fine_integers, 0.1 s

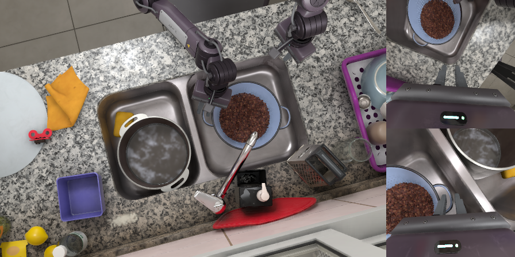R 597 -230 103, 33 -30 -89, -50 -86 11, 20. L 516 20 278, 4 -7 -100, -94 -33 -2, 20. Camera 777 -325 1449, -10 3 -99, 25 97 1
59717,-23044,10289,27729,-7097,5992,1991,51600,1951,27809,25310,-17980,1232,2049

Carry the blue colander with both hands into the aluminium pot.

59693,-23174,9689,27734,-7105,6007,1991,51569,1707,27243,24834,-18645,1325,2049
